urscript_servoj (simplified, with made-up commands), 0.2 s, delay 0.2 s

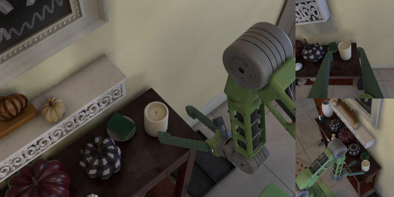R joints 3 60 139 0 -75 0, 631 -31 908, 83 -5 -55, -5 -100 0, 116. Torso joints 99. Camera 274 494 2125, 35 -38 -86, -74 -67 -1
servoj([0.0562, 1.0408, 2.4220, -0.0007, -1.3087, -0.0020])
rq_move(43)
set_torso([0.099])

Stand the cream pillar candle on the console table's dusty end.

servoj([0.0550, 1.0406, 2.4276, 0.0004, -1.3167, -0.0015])
